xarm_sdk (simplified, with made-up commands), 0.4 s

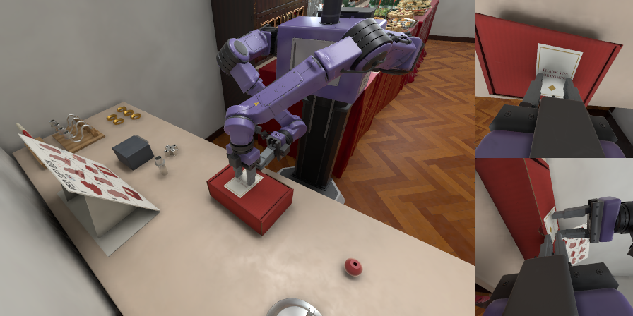R 501 2 873, 98 -8 -18, 18 -2 98, 9. L 580 -3 875, 1 0 -100, -9 -100 0, 44. Base. Camera 945 313 1393, -55 -51 -67, -62 78 -9
right.set_servo_cartesian([501.4, 2.4, 873.1, 100.1, -0.1, 85.1])
right.set_gripper_position(79)
left.set_servo_cartesian([579.7, -3.4, 875.1, -179.9, -0.3, -5.1])
left.set_gripper_position(400)
base.move(0.0, 0.0, 0.0)

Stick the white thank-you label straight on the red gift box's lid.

right.set_servo_cartesian([500.6, 2.5, 873.7, 100.1, -0.1, 85.1])
right.set_gripper_position(85)
left.set_servo_cartesian([547.1, -0.4, 873.5, -179.8, -0.3, -5.1])
